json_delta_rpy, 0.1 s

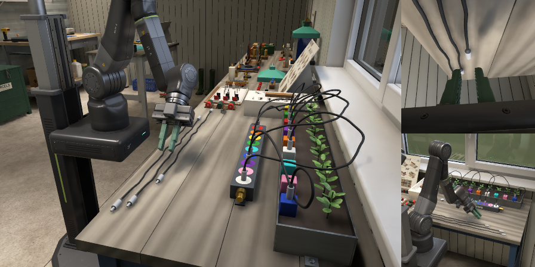R 397 -266 924, -1 -71 -71, 100 -1 0, 19. Base. Camera 678 -957 1278, -24 89 -39, 97 25 -1

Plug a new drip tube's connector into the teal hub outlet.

{}
